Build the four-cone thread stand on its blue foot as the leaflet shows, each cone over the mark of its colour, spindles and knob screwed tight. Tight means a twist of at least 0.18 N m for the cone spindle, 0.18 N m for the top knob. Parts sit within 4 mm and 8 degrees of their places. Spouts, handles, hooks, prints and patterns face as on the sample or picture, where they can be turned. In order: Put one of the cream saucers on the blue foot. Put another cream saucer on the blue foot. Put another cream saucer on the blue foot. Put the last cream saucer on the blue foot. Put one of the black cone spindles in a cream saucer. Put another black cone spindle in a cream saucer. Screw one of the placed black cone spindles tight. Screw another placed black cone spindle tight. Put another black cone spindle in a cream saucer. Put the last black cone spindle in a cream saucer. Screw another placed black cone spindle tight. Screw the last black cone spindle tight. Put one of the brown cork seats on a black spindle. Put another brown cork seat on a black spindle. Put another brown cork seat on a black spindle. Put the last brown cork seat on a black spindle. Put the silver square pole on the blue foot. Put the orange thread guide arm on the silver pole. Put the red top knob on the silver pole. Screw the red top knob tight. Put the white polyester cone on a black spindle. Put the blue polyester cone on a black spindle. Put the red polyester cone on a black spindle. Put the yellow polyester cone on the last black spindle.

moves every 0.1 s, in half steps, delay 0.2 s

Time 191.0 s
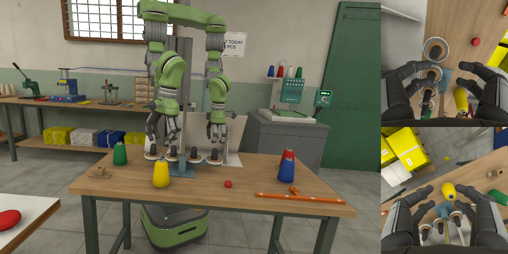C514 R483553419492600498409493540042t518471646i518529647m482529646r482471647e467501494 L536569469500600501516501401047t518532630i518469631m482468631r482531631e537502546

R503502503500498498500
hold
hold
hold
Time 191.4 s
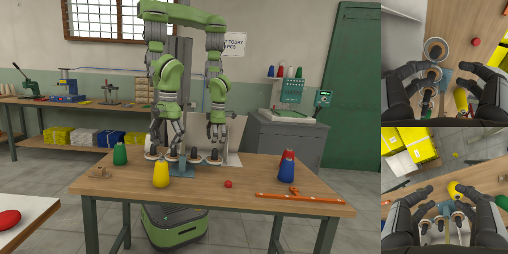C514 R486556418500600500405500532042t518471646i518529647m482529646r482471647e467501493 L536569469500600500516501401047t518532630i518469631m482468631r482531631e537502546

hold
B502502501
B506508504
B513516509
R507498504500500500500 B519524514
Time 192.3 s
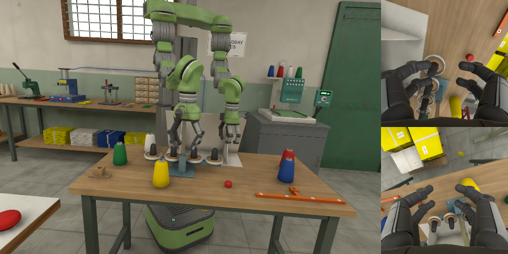C514 R507556416500600500404500528042t518471646i518529647m482529646r482471647e482501491 L555569469500600500521501402047t518532630i518469631m482468631r482531631e551502546

B542553530
B544555531
B544556532
B542555532
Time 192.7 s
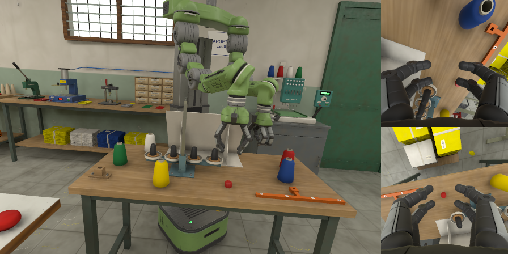C514 R554556415500600500402500519042t518471646i518529647m482529646r482471647e524501486 L596569472500600500530501405047t518532630i518469631m482468631r482531631e587502549

B541553531
B539550528
B536545525
B531539522
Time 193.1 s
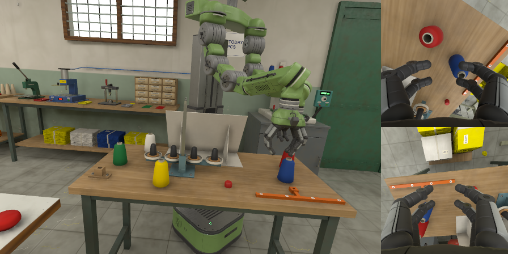C514 R597556418500600500401500510042t518471646i518529647m482529646r482471647e561501486 L634569478499600500538501407047t518532630i518469631m482468631r482531631e618502554

B525531518
B519524514
B512515509
B506507504
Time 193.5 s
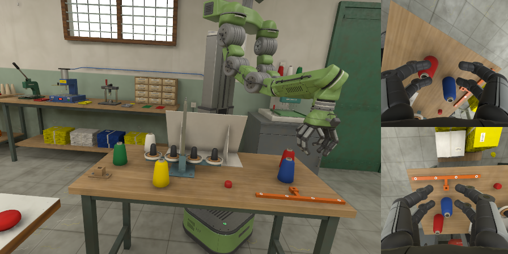C514 R622556421499600500400499505042t518471646i518529647m482529646r482471647e580501488 L656569484499600500543501409047t518532630i518469631m482468631r482531631e634502558

hold
hold
L496498499500500498500
hold
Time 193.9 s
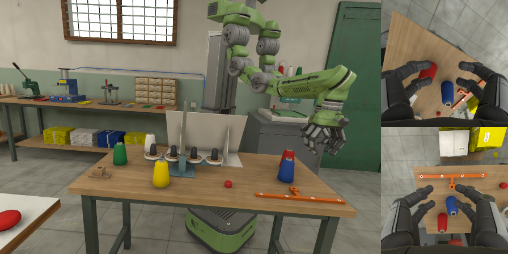C514 R627556422500600500400500504042t518471646i518529647m482529646r482471647e586501488 L660569485499600500543500410047t518532630i518469631m482468631r482531631e639502559

L505500503
hold
hold
hold
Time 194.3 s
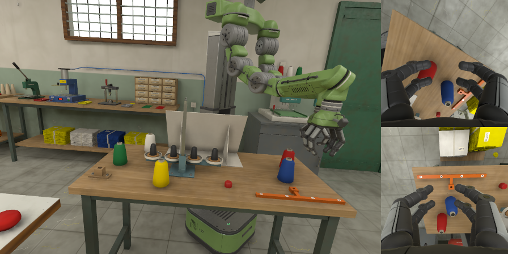C514 R627556422500600500400500504042t518471646i518529647m482529646r482471647e587501488 L660569484500600501544501410047t518532630i518469631m482468631r482531631e639502559

hold
R497506505
R496520509
R494540515
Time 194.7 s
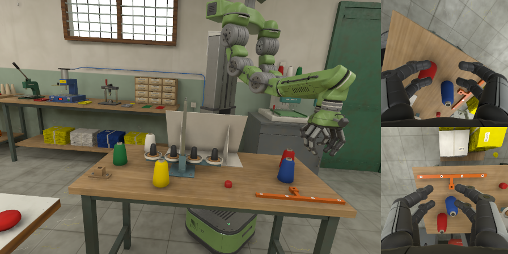C514 R627556422500600500400500504042t518471646i518529647m482529646r482471647e587501488 L660569485500600500544500410047t518532630i518469631m482468631r482531631e639502559

R489560520
R482586529
R478602531
R477610535
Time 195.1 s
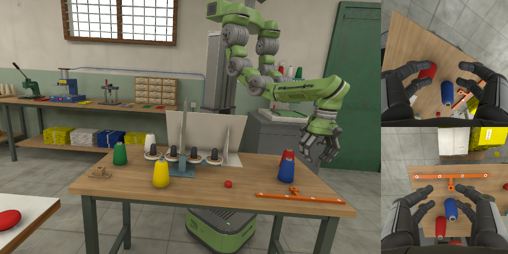C514 R625569425500600500400500504042t518471646i518529647m482529646r482471647e584506492 L660569485500600500544500410047t518532630i518469631m482468631r482531631e639502559

R477608533
R480594530
R485574525
R489548518
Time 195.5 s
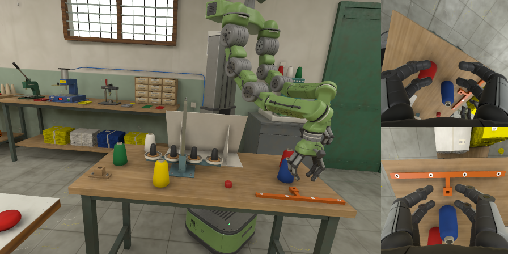C514 R620589431500600500400500504042t518471646i518529647m482529646r482471647e582512496 L660569485500600500544500410047t518532630i518469631m482468631r482531631e639502559

R493530511
R496512507
R499502504
hold
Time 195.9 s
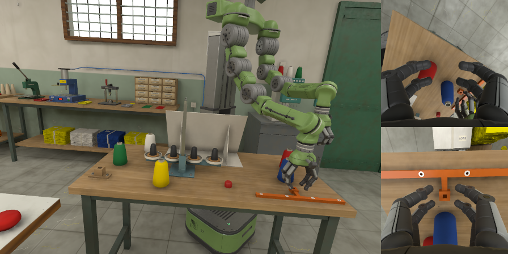C514 R618599433500600500400500504042t518471646i518529647m482529646r482471647e580515498 L660569484500600500544500410047t518532630i518469631m482468631r482531631e639502559

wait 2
R500506502
R500514502500502500500
R500524502
R501526502
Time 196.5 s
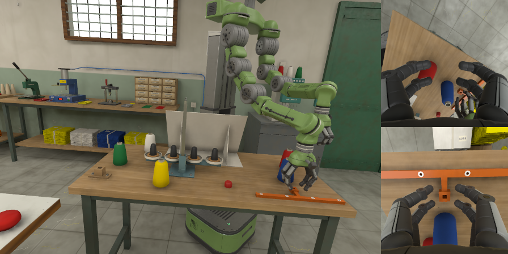C514 R618600434500600500400500504042t518471646i518529647m482529646r482471647e581515497 L660569485500600500544500410047t518532630i518469631m482468631r482531631e639502559

R499524504
R500514502
hold
hold
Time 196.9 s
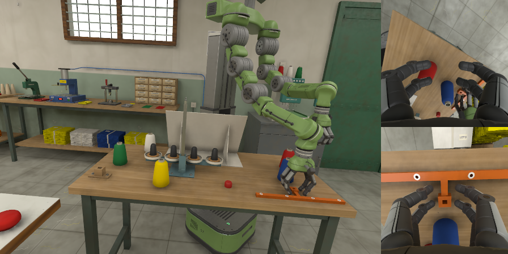C514 R618605433500600500400500505042t518471646i518529647m482529646r482471647e582514496 L660569484500600500544500410047t518532630i518469631m482468631r482531631e639502559

R499500504
hold
Ri500500499
Rr500499500 Lt500504505i500495505m500495505r500505505
Lt500516513i500482513m500482513r500518513
Rr500499500 Lt500532516i500467515m500467515r500533515
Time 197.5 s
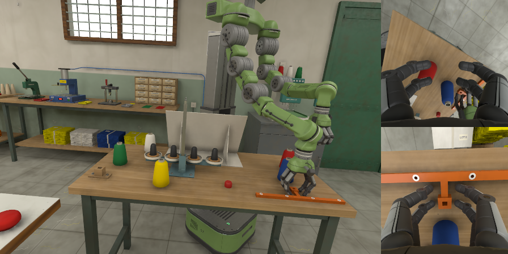C514 R619605433500600500400500505041t518471646i518529646m482529646r482472647e582514495 L660569485500600500544500410049t518533631i518468632m482467632r482532632e639502559

Lt500534511i500464510m500465510r500536510
Ri500500501 Lt501525503
R499500504500500500500m500501500 Lt501513499m500489500
Rr500499500 Li500497500r500503500
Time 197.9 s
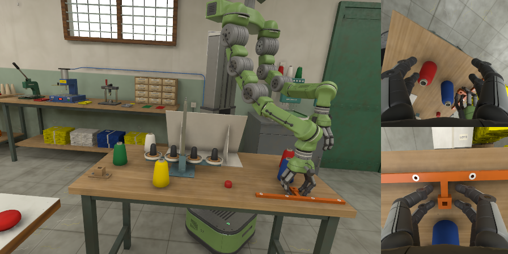C514 R618605433500600500400500505042t518471646i518529646m482528646r482471646e582514495 L660569485500600500544500410124t518569647i518429647m482429647r482571647e639502559

Lt500502500
Rt500503500i500497500m500498500r500502500 Lt500495500i500503500m500503500r500497500
Rt500505500i500495500m500495500r500504500 Lt500488500i500509500m500509500r500491500
Lt500488500i500512500m500512500r500489500
Rt500505500i500495500m500495500r500504500 Lt500490500i500511500m500511500r500489500
Rt500505500i500495500m500495500r500504500 Lt500493500i500511500m500511500r500489500
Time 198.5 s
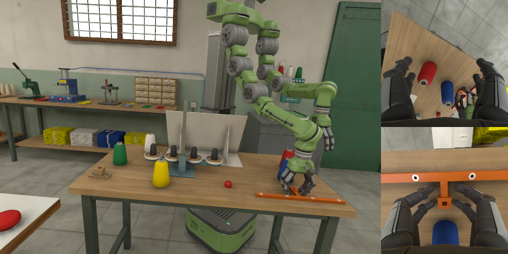C514 R618605433500600500400500505038t518473646i518528647m482528646r482472646e582514495 L660569485500600500544500410122t519568647i518430647m482430647r482570647e639502559

Rt500505500i500495500r500504500 Lt500495500i500511500m500511500r500489500
Rt500505500i500495500m500496500r500504500 Lt500496500i500511500m500511500r500489500
Rt500505500i500495500m500496500r500504500 Lt500495500i500511500m500511500r500489500
Rt500505500i500495500m500495500r500504500 Lt500493500i500511500m500511500r500489500
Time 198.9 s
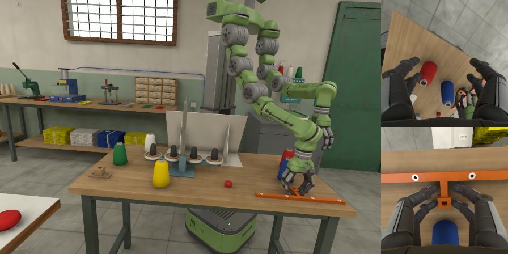C514 R618605433500600500400500505026t518480646i518523646m482521646r482477646e582514495 L660569485500600500544500410094t519557647i518446647m482446647r482554647e639502559

Rt500505500i500495500m500501500r500504500 Lt500492500i500511500m500512500r500489500
Rt500505500i500495500m500501500r500499500 Lt500492500i500511500m500512500r500489500
Rt501500500i500495500r500499500 Lt500491500i500512500m500512500r500488500
Rt500499500i500495500 Lt500491500i500512500m500512500r500488500
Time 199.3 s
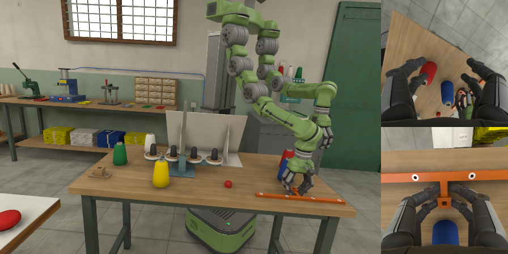C514 R618605433500600500400500505016t518485647i518518646m482521647r482479647e582514495 L660569485500600500544500410076t519550647i518457647m482458647r482543647e639502559

Ri500495500 Lt500491500i500512500m500511500r500488500
Rt500501500i500499500 Lt500489500i500506500m500506500r500494500
Rt500507497i500491496m500490497r500510497 Lt500488500i500505500m500505500r500494500
R501500502t500514494i500483492m500481493r500520493 Lt500488500
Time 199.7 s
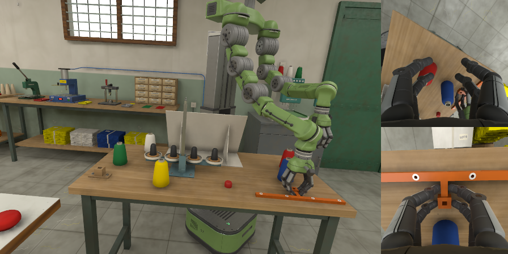C514 R618605433500600500400500505012t518485647i518514647m482522647r482478647e582514495 L660569485500600500544500410049t519538647i518472647m482473647r482528647e639502559

Rt500517492i500476488m500476490r500525490 Lt500497499i500508498m500507498r500492498
Lt500498500i500501500m500501500r500499500
Lt500498500
R500496502 L501498504
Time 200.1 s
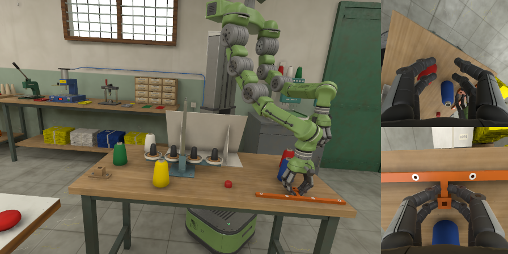C514 R619606433500600500400500505008t519488646i518512646m482519646r482481646e582514495 L660569484500600500544500410033t519527647i518478646m482478646r482522646e639502559

R500488502 L505500505500498500500
R500476502500502500500 L510502509500492500500m500499500r500501500
R501460502500510500500 L521506516500486500500
R506446501500520500500 L531508522500478500500
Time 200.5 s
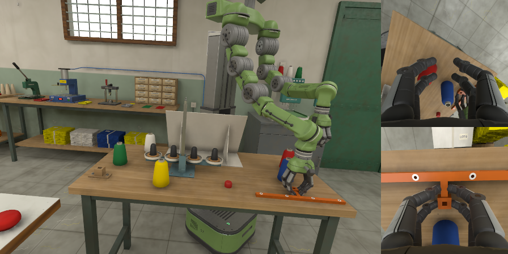C514 R618605433500600500400500505008t519488646i518512646m482519646r482481646e581514496 L661569485500600501544501410032t519524647i518476647m482477647r482523647e640502559

R514430502500534500500 L541512527500468500500
R520416501500548500500 L546514530498458500500
R527404501500562500500 L547516533498444500500
R533392500500570500500 L549516533500434500500
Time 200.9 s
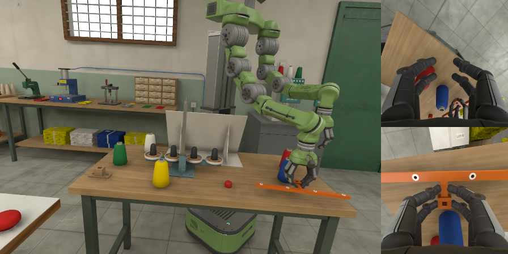C514 R620593433501600500403501523008t519488646i518512646m482519646r482481646e581514498 L668572489500600501560501420032t519524647i518476647m482476647r482524647e642505562

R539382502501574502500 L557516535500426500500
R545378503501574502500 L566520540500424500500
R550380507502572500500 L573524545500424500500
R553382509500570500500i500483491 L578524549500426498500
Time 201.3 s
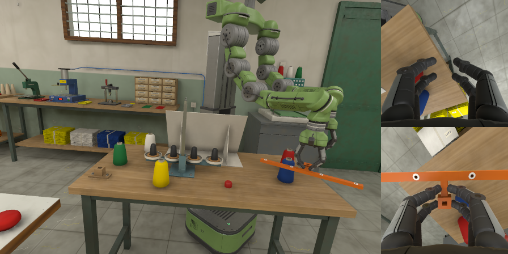C514 R627571433500600500425500566008t519488646i518512646m482519646r482481646e584510497 L679575495499600500590501457032t519524647i518476647m482476647r482524647e647508566

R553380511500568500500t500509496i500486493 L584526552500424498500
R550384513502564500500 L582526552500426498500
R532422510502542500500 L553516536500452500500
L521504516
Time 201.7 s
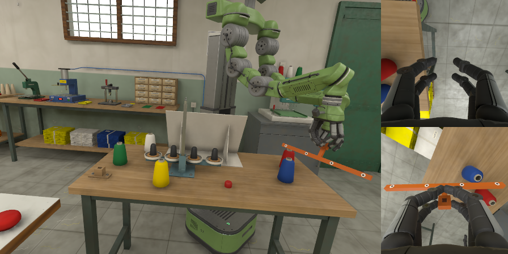C514 R638547435501600499466501594000t519494643i518505643m482519646r482481646e591501494 L695581505499600500599501510032t519524647i518476647m482476647r482524647e653509569

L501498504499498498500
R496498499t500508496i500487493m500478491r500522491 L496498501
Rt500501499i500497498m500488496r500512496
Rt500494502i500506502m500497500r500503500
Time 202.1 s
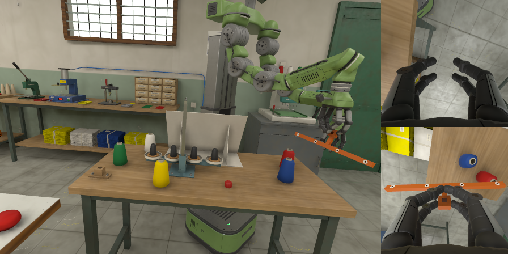C514 R641541436500600500478500598000t519494644i518505643m482519646r482481646e593499493 L700582508500600500597500525032t519524647i518476647m482476647r482524647e654510570

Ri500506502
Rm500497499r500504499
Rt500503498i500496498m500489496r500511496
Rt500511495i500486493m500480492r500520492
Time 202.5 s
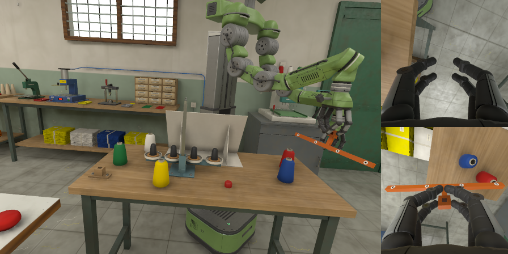C514 R641541435500600500478500597004t519489645i518509645m482520647r482479647e593499493 L700583508500600500597500524032t519524647i518476647m482476647r482524647e654510570

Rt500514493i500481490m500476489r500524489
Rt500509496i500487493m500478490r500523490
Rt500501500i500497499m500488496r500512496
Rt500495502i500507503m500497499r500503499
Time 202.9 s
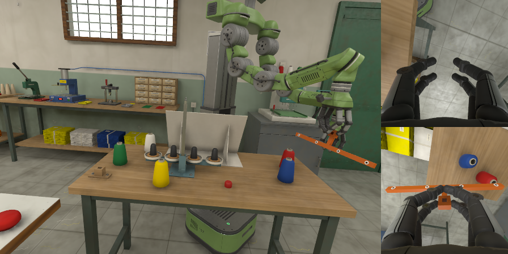C514 R641540435500600500478500597000t519494643i518505642m482519646r482481646e593499493 L700582508500600500597500524032t519524647i518476647m482476647r482524647e654510570

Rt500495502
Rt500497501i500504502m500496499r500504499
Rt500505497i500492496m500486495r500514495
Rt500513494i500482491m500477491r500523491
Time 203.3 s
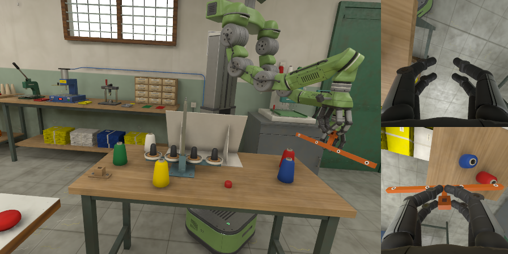C514 R641541435500600500478500597004t519489645i518510645m482520646r482479646e593499493 L700583508500600500597500524032t519524647i518476647m482476647r482524647e654510570

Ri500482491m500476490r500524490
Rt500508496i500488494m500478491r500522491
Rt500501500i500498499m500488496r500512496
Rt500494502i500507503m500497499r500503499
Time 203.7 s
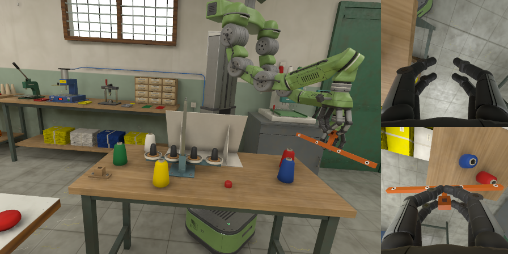C514 R641541435500600500478500597000t519493643i518504642m482519646r482481646e593499493 L700582508500600500597500524032t519524647i518476647m482476647r482524647e654510570

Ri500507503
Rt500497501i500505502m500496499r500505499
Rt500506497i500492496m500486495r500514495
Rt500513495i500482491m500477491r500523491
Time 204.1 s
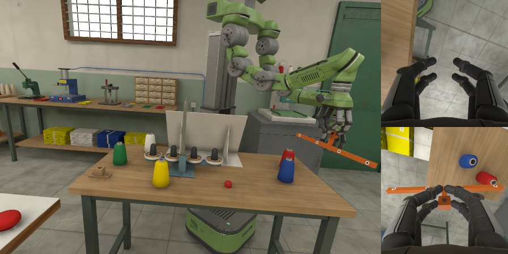C514 R641541435500600500478500597005t519488645i518510645m482520646r482479646e593499493 L700583508500600500597500524032t519524647i518476647m482476647r482524647e654510570

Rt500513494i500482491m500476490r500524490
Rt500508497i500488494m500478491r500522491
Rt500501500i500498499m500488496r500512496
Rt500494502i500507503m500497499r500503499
